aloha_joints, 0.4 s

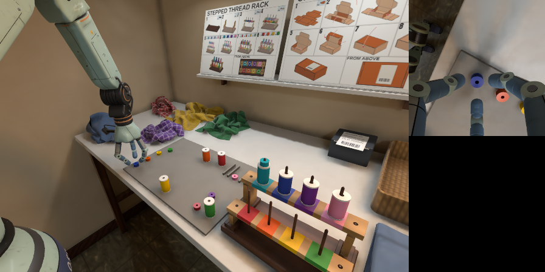R joints -30 35 114 -10 24 39, 366 228 822, 0 0 -100, 100 0 0, 36, tips 0 -26 146, 22 13 146, -23 13 146. Torso joints 274. Base. Camera 108 -431 1228, 62 64 -46, 69 -72 -8
[-0.524, 0.610, 1.992, -0.169, 0.427, 0.676, 0.26, 0.000, -0.026, 0.146, 0.022, 0.013, 0.146, -0.023, 0.013, 0.146, 0.274, 0.000, 0.000, 0.000]

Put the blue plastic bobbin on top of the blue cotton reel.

[-0.522, 0.634, 1.989, -0.174, 0.404, 0.679, 0.20, 0.000, -0.022, 0.146, 0.018, 0.011, 0.146, -0.020, 0.011, 0.146, 0.274, 0.000, 0.000, 0.000]
